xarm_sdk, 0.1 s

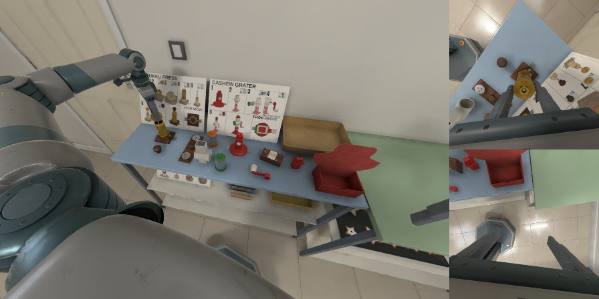R 416 -369 282, 0 0 -100, 0 -100 0, 128. L 505 650 162, -1 0 -100, 42 91 0, 55. Base. Head 29 50. Camera 122 38 641, 56 31 -77, 48 -88 0
right.set_servo_cartesian([416.1, -369.1, 281.8, 179.9, 0.1, 0.0])
right.set_gripper_position(850)
left.set_servo_cartesian([505.4, 650.3, 162.5, -179.8, -0.3, 154.9])
left.set_gripper_position(369)
base.move(0.0, 0.0, 0.0)
head.move(28.6, 49.9)

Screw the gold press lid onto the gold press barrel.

right.set_servo_cartesian([416.2, -369.2, 281.7, 179.9, 0.1, 0.0])
left.set_servo_cartesian([505.6, 650.5, 137.0, -179.9, -0.2, 154.9])
left.set_gripper_position(352)
